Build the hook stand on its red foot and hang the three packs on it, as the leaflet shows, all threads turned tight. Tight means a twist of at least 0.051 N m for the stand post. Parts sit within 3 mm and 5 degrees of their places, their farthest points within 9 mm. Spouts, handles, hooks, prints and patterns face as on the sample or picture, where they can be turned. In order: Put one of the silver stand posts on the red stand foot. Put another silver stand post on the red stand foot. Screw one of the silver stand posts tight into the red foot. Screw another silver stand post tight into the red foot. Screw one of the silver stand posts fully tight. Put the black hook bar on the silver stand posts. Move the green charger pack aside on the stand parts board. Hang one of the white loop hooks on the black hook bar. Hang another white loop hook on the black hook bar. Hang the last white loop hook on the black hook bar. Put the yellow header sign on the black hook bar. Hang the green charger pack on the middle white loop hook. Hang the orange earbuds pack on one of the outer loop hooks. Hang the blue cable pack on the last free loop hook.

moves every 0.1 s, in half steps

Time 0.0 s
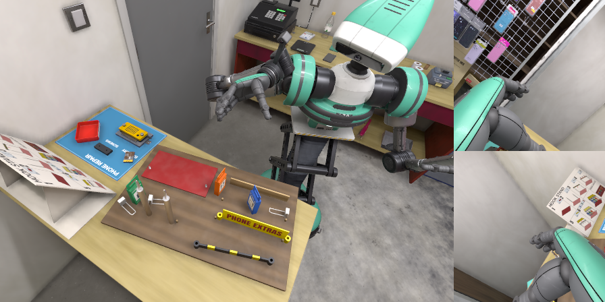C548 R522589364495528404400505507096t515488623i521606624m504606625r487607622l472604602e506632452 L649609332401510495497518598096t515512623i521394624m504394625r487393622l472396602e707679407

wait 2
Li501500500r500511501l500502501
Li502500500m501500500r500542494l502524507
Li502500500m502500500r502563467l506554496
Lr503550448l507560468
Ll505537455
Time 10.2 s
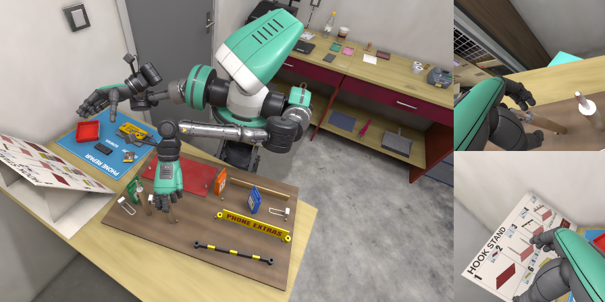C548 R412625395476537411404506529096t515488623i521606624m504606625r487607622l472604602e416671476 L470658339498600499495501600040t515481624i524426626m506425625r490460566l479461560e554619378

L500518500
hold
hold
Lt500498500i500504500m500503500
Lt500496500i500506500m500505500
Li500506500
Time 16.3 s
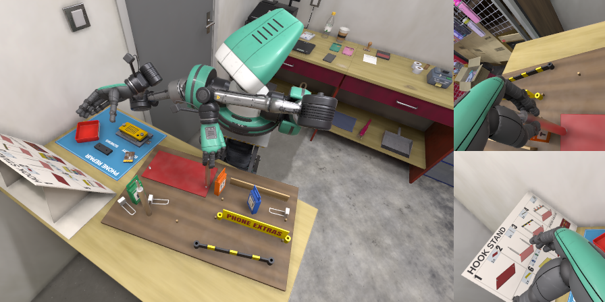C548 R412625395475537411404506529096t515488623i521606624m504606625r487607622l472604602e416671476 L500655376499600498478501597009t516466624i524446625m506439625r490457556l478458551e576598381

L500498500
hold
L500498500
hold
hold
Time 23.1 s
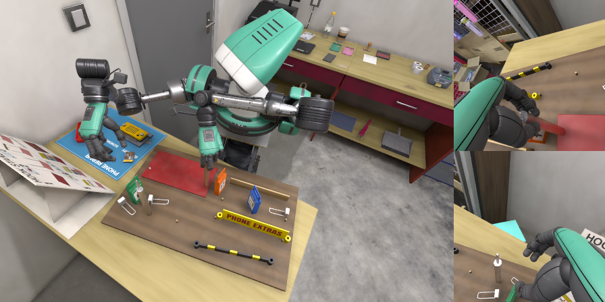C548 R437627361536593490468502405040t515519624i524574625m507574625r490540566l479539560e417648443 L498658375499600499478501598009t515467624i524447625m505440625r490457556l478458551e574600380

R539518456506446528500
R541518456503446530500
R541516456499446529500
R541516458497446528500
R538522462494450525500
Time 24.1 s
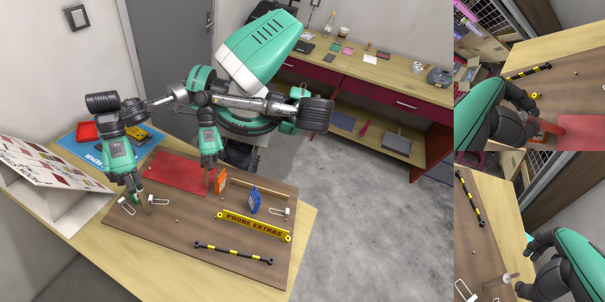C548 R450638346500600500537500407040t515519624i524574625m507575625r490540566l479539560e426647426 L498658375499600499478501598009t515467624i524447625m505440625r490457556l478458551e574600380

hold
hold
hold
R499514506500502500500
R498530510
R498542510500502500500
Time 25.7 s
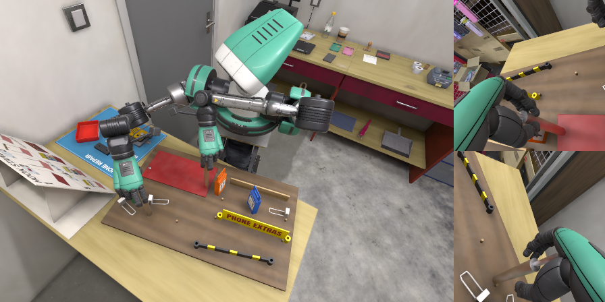C548 R449661348500600500536500407040t515519624i524574625m507575625r490540566l479539560e422660436 L498658375499600499478501598009t515467624i524447625m505440625r490457556l478458551e574600380

Rt500503500i500497500m500497500
Rt500505500i500495500m500495500
Rt500505500i500495500m500495500
Rt500505500i500495500m500495500
Rt500504500i500495500m500495500
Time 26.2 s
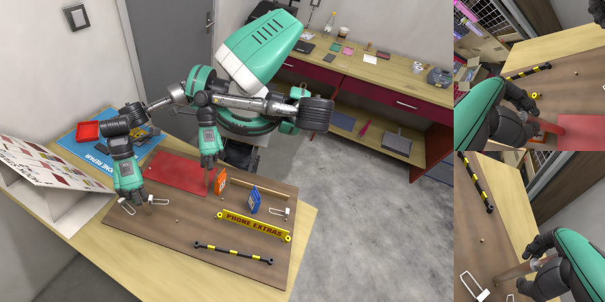C548 R449661348500600500536500407028t515525624i524568625m507568625r490540566l479539560e422660436 L498658375499600499478501598009t515467624i524447625m505440625r490457556l478458551e574600380

Rt500504500i500495500m500495500
Rt500504500i500495500m500495500
Rt500504500i500495500m500495500
Rt500504500i500495500m500495500
Rt500504500i500494500m500495500
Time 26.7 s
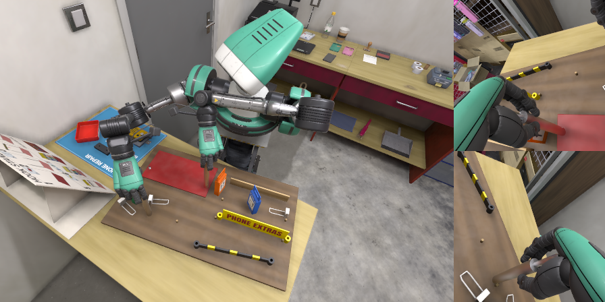C548 R449661348500600500536500407015t515530625i524561626m507560625r490540566l479539560e422660436 L498658375499600499478501597009t515467624i524447625m505440625r490457556l478458551e574600380

Rt499500500i500499500m500495500
Rm500494500
Rt500507499i499495499m500498499
Rt502516495i499491497m499496497r500500498l500501498
Ri499492498r500500497l501500497
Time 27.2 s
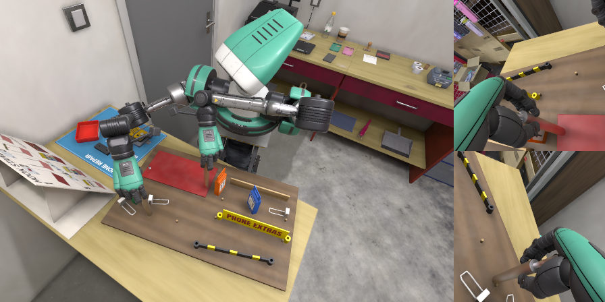C548 R449661348500600500536500407012t515531625i524559626m506557625r490540565l478539558e422660436 L498658375499600499478501597009t515467624i524447625m505440625r490457556l478458551e574600380

Rt502516495i498492497m499494497r500500497l501501497
Rt502516495i498490497r500500497l501501498
Rr500500497l501500498
Rt502517495i498489496r500500497l500500498
R500496500m500494497r500500497l500500498
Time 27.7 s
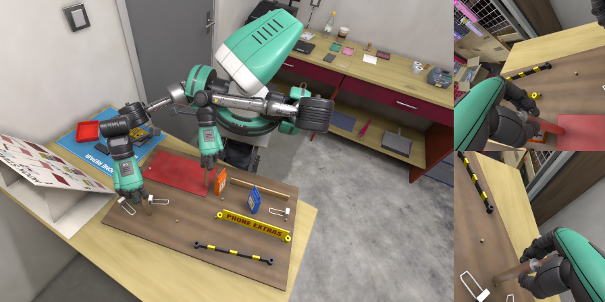C548 R449661348500600500536500407011t515532624i524559626m506557625r490540560l479540554e422660436 L498658375499600499478501597009t515467624i524447625m505440625r490457556l478458551e574600380

R500478500500494500500t502518494l500500498
R501460502500488500500r500501497l500501498
R502448509498474500500t503520493i497488496m500493497l500501498
R503448515500464500500t503521492i497487495m500492496
R502452519500458500500t503522492r499501499l500501499
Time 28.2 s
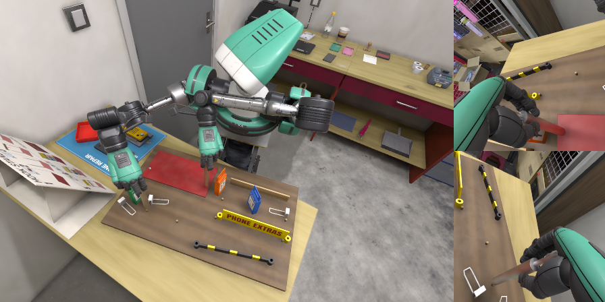C548 R449651350500600500554500416011t515533624i524560626m506557625r490541557l479541552e423656433 L498658375499600499478501597008t514467624i524447625m505439625r490457556l478458551e574600380

R501456521500456500500
R501462521500456500500r499501499
R501464523500456500500
R501466523500456500500e501462494 Lt498481493i498504498m501514493
R500466525500456500500e498454501
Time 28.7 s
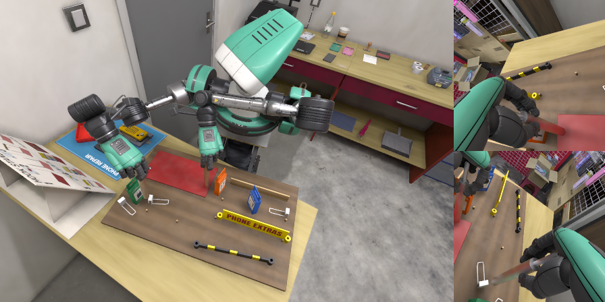C548 R449642355500600500583500444011t515533624i524560626m506557625r490542556l478542551e425649429 L498658375499600499478501597009t514467624i523447624m506439625r490457556l478458551e574600380

R501466531500458500500e495454505
R506472536500456500500e493460511 Li499503499m499513494
R512494542500456500500e489478518
R516516545500456500500e486492525
R511536550502458500500e480502532
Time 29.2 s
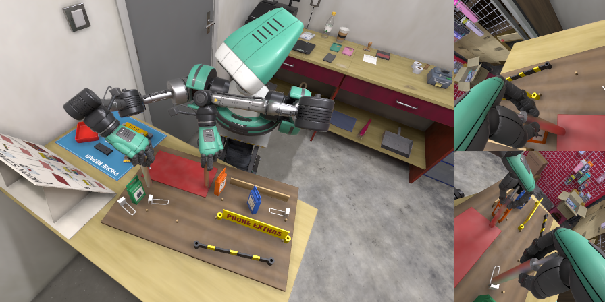C548 R451640364500600499597500476011t515533624i524560626m506557625r490542556l478542551e422641432 L498658375499600499478501597009t513467624i523447624m506439625r490457556l478458551e574600380

R497540555502458500500e478506538
R479532561500456500500e478500542
R467518562500456500500e481490543
R464510557502456500500i497485494r500501500e486480540
R467504550502456500500e489454536 Lt500480493m500514493
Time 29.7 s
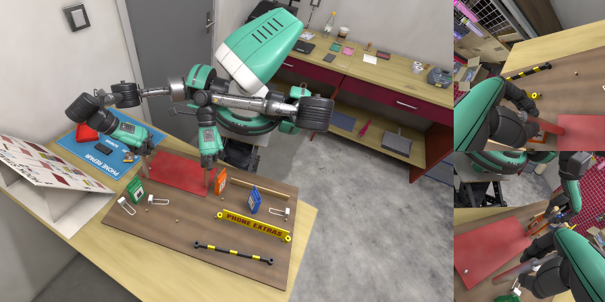C548 R444647381500600500598500519011t515533624i524559626m506557625r490542556l478542551e417640443 L498658375499600499478501597009t513467624i523447624m506439625r490457556l478458551e574599380

R471502542502460500500e492434541
R474500539500462500500e498424541 Le502500500
R482502539500462500500e505426538
R492512543501462502500e506442534
R500518533501466502500e505466524
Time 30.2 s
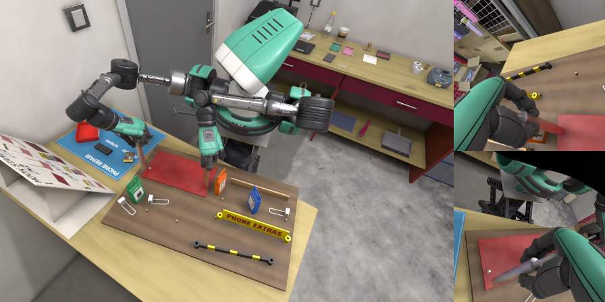C548 R439650391500600500586500551011t515533624i524559626m506557625r490543556l478542551e417623453 L498658375499600499478501597009t513467624i523447624m507439625r490457556l478458551e574600380

R504526517500474500500e502486509
R505522505500486500500
R502510500
hold
Rt504521493m500493497
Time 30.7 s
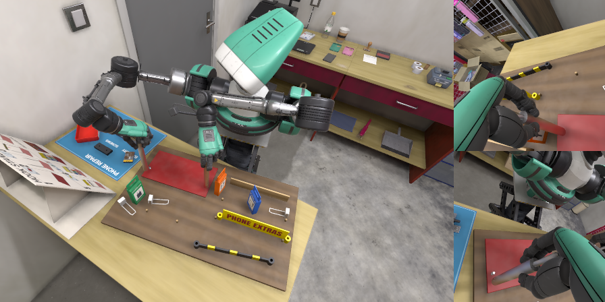C548 R440653392500600500581500559011t515533624i524559626m506557625r490543556l478542551e417622454 L498658375499600499478501597009t513467624i523447624m507439625r490457556l478458551e574599380

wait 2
Lt501480493i500502499
hold
R502496500
R504496499
hold
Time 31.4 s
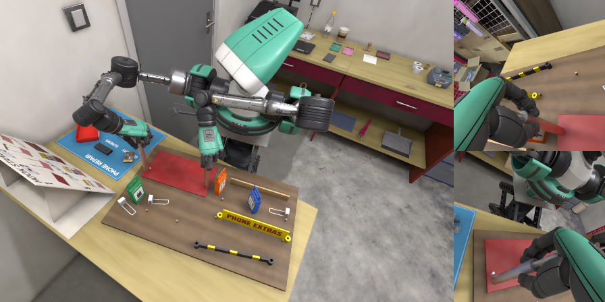C548 R440653392500600500581500559011t515532624i524559626m507557625r490543556l478542551e417622454 L498658375499600499478501597009t514467624i523447624m507439625r490457556l478458551e574599380

hold
hold
R501498502
R502498507
R504498509 Lt502480493m499515493
R505498512
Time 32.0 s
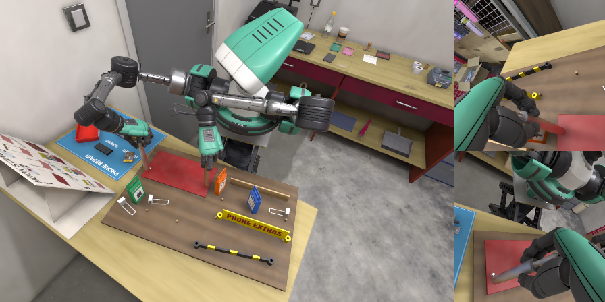C548 R440653393500600500581500559011t515532624i524559626m507557625r490543556l478542551e416622455 L498658375499600499478501597009t514467624i523447624m507439625r490457556l478458551e574599380

R505498512
R505498512
R503498511
R505500512
R503500511
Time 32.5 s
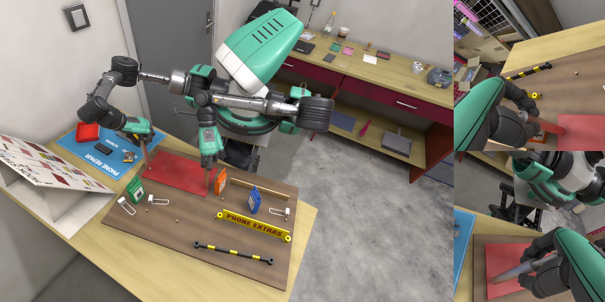C548 R441654396500600500581500559011t515532624i524559626m507557625r490543556l478542551e416623458 L498658375499600499478501597009t515467624i523447624m507439625r490457556l478458551e574599380

R502504507
R501508502
R502510500
R502510500
R500508500
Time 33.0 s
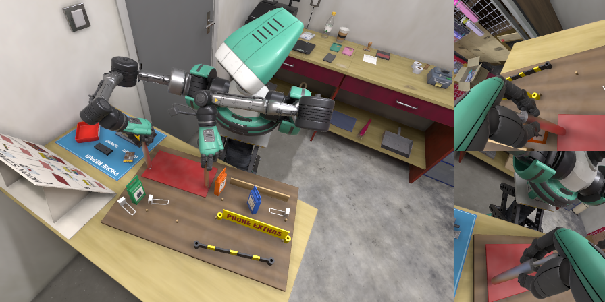C548 R442656397500600500581500559011t515532624i524559626m507557625r490543556l478542551e415624459 L498658375499600499478501597009t515467624i523447624m507439625r490457556l478458551e574599380

R499508498
R497506497
R497508495
R499508498
R500506500 Lt502479493m498515492
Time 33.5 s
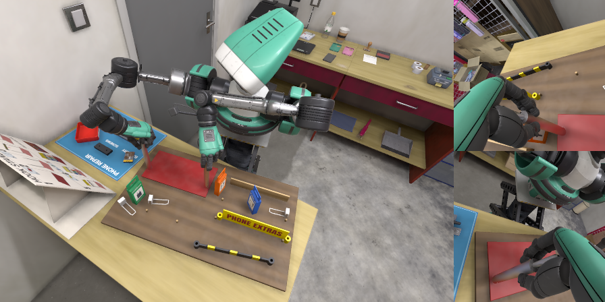C548 R441658396500600500581500559011t515532624i524560626m507557625r490543556l478542551e415625458 L499658375499600499478501597009t515467624i523447624m507439625r490457556l478458551e574599380

hold
R500498500
hold
hold
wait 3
R498498501500548500500i497484494m499494498 L502498499500550500500
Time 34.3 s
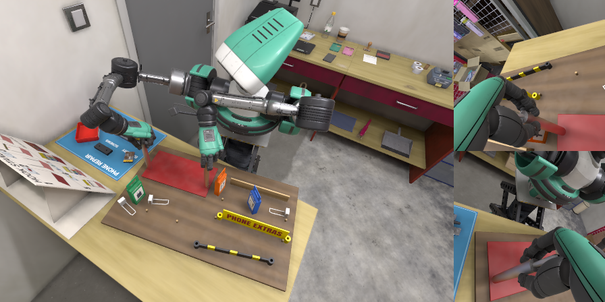C548 R441659396500600500582500557011t515532624i524559626m507557625r490543556l478542551e415625458 L498658375499600499480501598009t516466624i524447625m506439625r490457556l478458551e574599380

R496498501500598500500t503520493i497485494 L504498499502598499500t501482493e590522468
R495498503500624498500t503519494m500494498 L506498499502624499500i499502500m500514493
R495500503500626498500t505518494m500494497 L505498497502626499500t498482493m500513493e614556464
R495500503500624498500t505517494 L507498498502624500500t497483494i499503499m499512494
R497498503500622498500 L507500496500622500500t495483494
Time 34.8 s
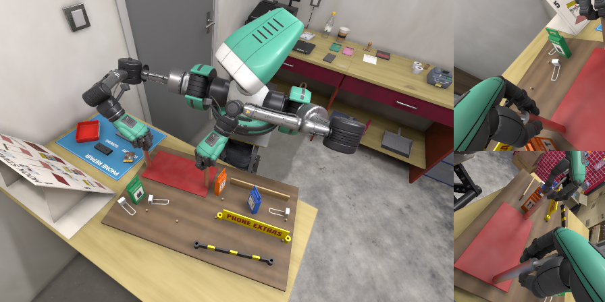C548 R441659396501600501590499455011t514533624i525560626m506558626r490543556l478542551e412636480 L499658377500600502577499564009t519467624i524445625m506440624r490457556l478458551e598610372

R497498503500618498500 L505500495500620502500e557578477
R499498504500616500500 L504498493501618502500
R499498504500616500500t504515495i497485494 L502498492501616502500t494485494e492586473
R501498502498618500500t504514495 L502498492501618502500t494486495m500511495
R501498502498622500500t502507498i498492498m500497499 L500500492501622502500t497493498i499502499m500505498
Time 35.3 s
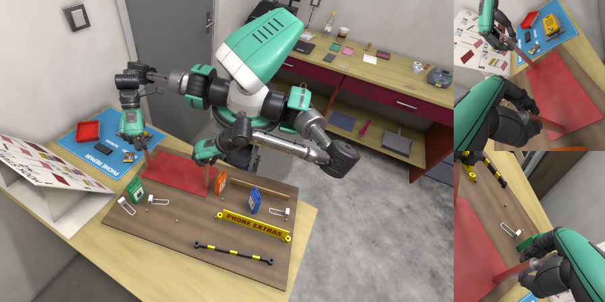C548 R441659397502600500507500400011t515533624i525560626m506558625r490543556l478542551e415646494 L500658377502600501594499467009t519466624i524445625m505440625r490457556l478458551e602631365

R504498501500624500500t500501500i499500500m500501500 L498498491501626502500t500501500i499500500m500501500
R504496499500626500500t500499500i500501500 L498498493501628502500i500499500m500499500e394524495
R505498497500624500500t500499500i500501500m500502500 L495500497502626500500t499502500i500499500m500499500
R503498497498564501500t500498500i500502500m500502500 L496500499502564500500t499502500i500500499m500498499
R500498498500468502500t500497500i500503500m500503500 L498500500500470500500t499503500i499499499m500497500e525498498
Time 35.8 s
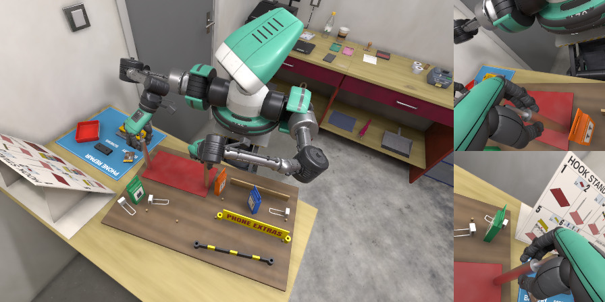C548 R441659396501600499432500427018t514529625i525563626m506561626r490543556l478542551e413637483 L499658375502600501540500408016t520470624i525439626m505438624r490457556l478458551e579637364

R500498502501400502500t501496499i499504499m500505499r500499504l500500502e511554564 L502500499498400500500t499503500i499499499m500498500
R499498504500378502500i499502499l501498505 L504498501498376500500t500502500e609478502
R498500501500376500500t500499500m500502500r500497504l500499503e512540536 L502500500500374500500t500499500m500501500
R496498499498378500500t500501501r500499505l501498505 L498498500500378502500t500499500e578446519
R497502497498380500500i500499500r500499505 L500502500500380502500
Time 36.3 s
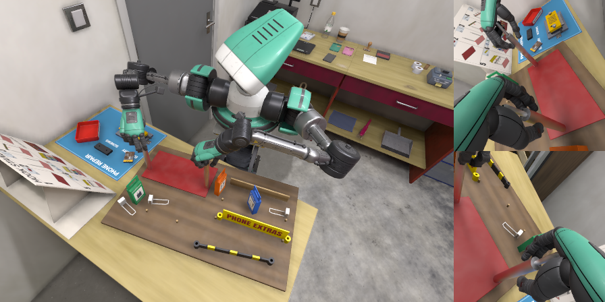C548 R441659397501600500531500405023t515527625i524566625m506565625r490540563l479540557e415646494 L500658376502600501599499490018t519471624i524438625m505437625r490457556l478458551e602631365

R499498498498384500500r500501503 L500494500498384501500
R500502500500384500500t500501500r500500502l500500502 L501500502500384502500i500502500
R500500498500384500500 L500500502500382502500
R501500496500380500500e492440416 L500500502500380502500e439424524
R501502496502378500500 L498500501498378500500
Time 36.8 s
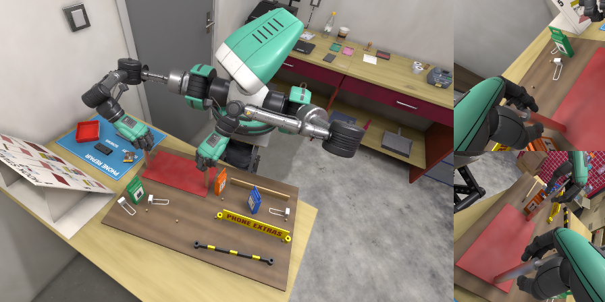C548 R440659397501600501598499479022t515528625i524565625m506565625r490540566l479539560e412636479 L500658376499600502559499581018t519471624i524439626m505437625r490457556l478458551e599613371

R500498498500376500500 L500498502498376500500i499501499
R502500499500374500500e514454400 L499498506500374500500i500501499e389450535
R502500499500404500500t500505500i500496500m500496500 L499500506500404500500t496497500i500502500m501502501r500503510l501503509e415458537
R502500500502494500500t500506500i500495500m500495500 L500500502498492500500t496496500i500499500m501503500
R500500502500578502500t500506500i500495500m500495500 L502500500500578498500t497496500m501504500e568516481
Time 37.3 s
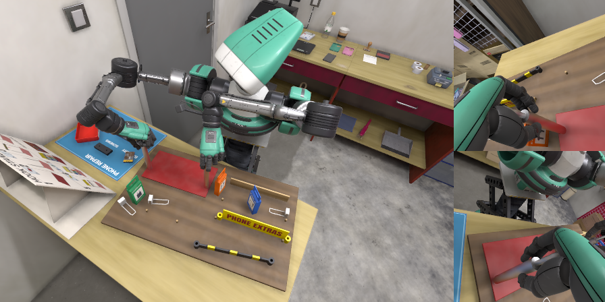C548 R440659396501600502593499536015t515533625i524563626m506562626r490540566l479539560e414626461 L499658376499600500505500600015t516469625i524440625m506439625r490460565l479461558e580602377

R499498504500620502500t500506500i499500500m500499500 L504498499502618499500t499499500i500501500m500501500
R500498502500626500500t500505499i499497499m500497499 L502498499502626500500t500492498i499504500m500503499r500499500l500499499
R498500501498624500500t501511496i499493498m500494497r500500498l500500498 L500500498502624500500t501486495i499508498m499506497r500500497l500500497e593570471
R498498501498622500500t502517494i499490497m500491496r500500497l501500497 L500498498502622500500t501483494i498509497m499508496l501500497
R500498502496620499500t502517494i498489497m499490496r500500497 L500498498501618502500i499508497r500500497l501499497
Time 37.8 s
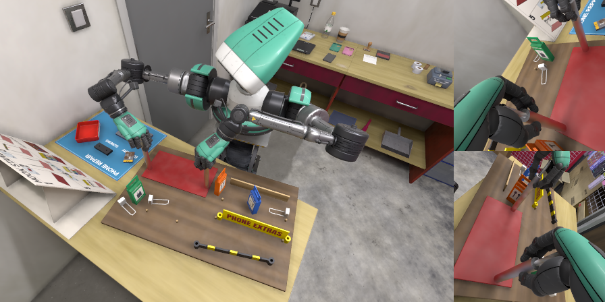C548 R440659397501600502576500435012t515535624i524562626m506562626r490540563l479539557e413639485 L500658376501600501590498543012t517467624i524440625m506440625r490460563l479461557e603616370

R500498500496616499500t502516494r500500497l501501497 L499498496501618502500t501484495i499509497m500508497r500500497
R500496500498616500500r500500497e511540540 L499496496501618502500l500500498e483586475
R500496500500618500500t501514495i498491497m500494497l500500498 L499496498503620503500t500486496i498508498m500506498r500500498l500500498
R500496498498620500500t500506499i499496499m500498499r500500501l500499500 L499498498503622503500t500494498i499503499m500502499r500499500l500500499
R500496498498624500500t499500500i500501500m500501500l500500502 L498496500503626503500t500501500i499500500m499500500r500500501l500500501
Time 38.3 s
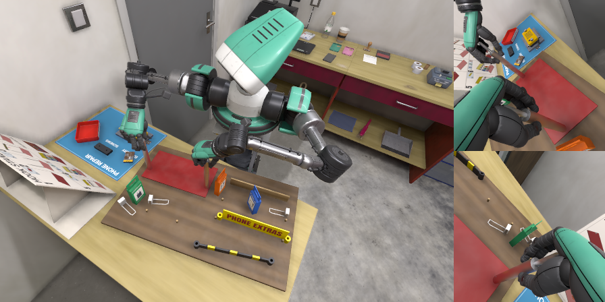C548 R441659397501600500481500402013t516533625i524562626m505560625r490540561l479539555e415646493 L500658376502600500582499443013t517467624i524439626m506440625r490460560l479460554e597635364

R502496499498626500500t500499500m500502500l500500502 L498498500502628500500t500501500i500499500m500499500r500500502e391518498
R503496497500622500500i500502500m500503500 L498498501502624500500t500502500i500499500m500498500
R500496498500586500500t500499499i500503500m500503500 L498498501502588500500t499502499i500498499m500497499
R500498498500538502500t500498499i500504500m500504500 L500498502504540501500
Rt501498499m500502500 Lt500501500
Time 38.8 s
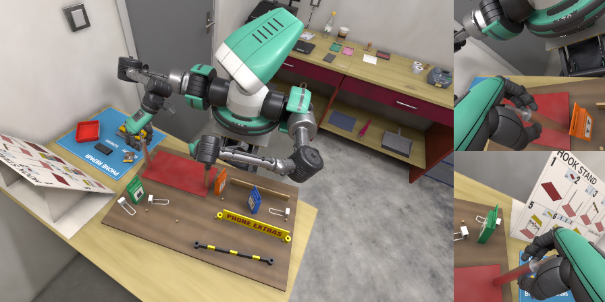C548 R441659397500600498421498439022t515529624i524566626m505565625r490540562l478540557e413634480 L500658375501600500523500403019t516470623i524437625m505436624r490460562l479460555e576638365

R502500500502500500500 Li500499500
R502500500502496499500 L500500502500498500500t499500501i500498501r500500502l500500502
R500502502502460499500i500499499r500500502l501500501 L500500500498460500500t499500500i500498500m501499500l501501502e539494493
R499502504502412500500m501500500l500500502 L500500498499412498500t499500500m501499501r500500502l501501502
R501500506500384500500t499500500i500499500r500500502 L504498499500382500500r500500502l500500502
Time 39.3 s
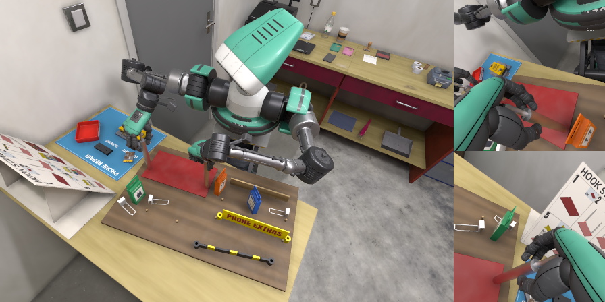C548 R441659397501600500451500413022t516529624i524566625m506565625r490540564l479540558e413640486 L500658375502600500559499419021t516471624i524435625m506435625r490460564l479461558e583637364

R501496506498376500500r500500502 L504498501500374500500e608476503
R499498504498376500500l500500501e513536532 L504498501500374500500
R498500501498378500500 L502498500500378502500r500500501l500500501
R496502499500382500500 L500502500500382502500
R497500497500384500500 L500498502498384501500
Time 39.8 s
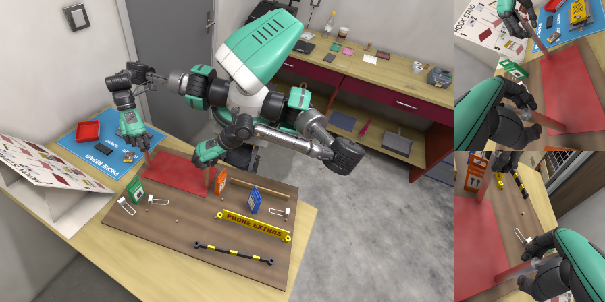C548 R441659397501600501553500415022t515529624i524566626m506565625r490540566l478540559e414646492 L500658376501600502599499514021t516471624i524435625m506435625r490460566l478461559e604628366

R499500498500384500500 L500498502498384501500
R499500498500382498500e488442429 L499498504500382502500e460426521
R499500498500380500500 L498500501500378500500
R499500496500378500500 L498500501498376500500e407426527
R501502496500376500500e508446399 L498500501498374500500
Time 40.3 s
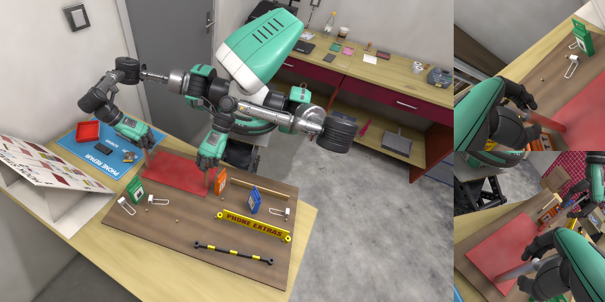C548 R440659397500600502600499506022t515529624i524566626m506565625r490540566l478540559e412632473 L500658376498600501536499593021t516471624i524435625m506435625r490460566l478461559e593610372

R503500497500376500500 L497500503498374500500e385446540
R502498499500420500500t500504501i500494500m500495500 L500498502499418498500t499496500i500504500m500505500e427452540
R502500500500512500500 L501498502499512498500
R499500504500590502500t500504500i500493499m500495500 L504498501500588498500t499496500i500504500m500505500e579518480
R499498504500622502500t500506500i499499500m500501500 L504498501502622499500t500501500i500504500m500500499
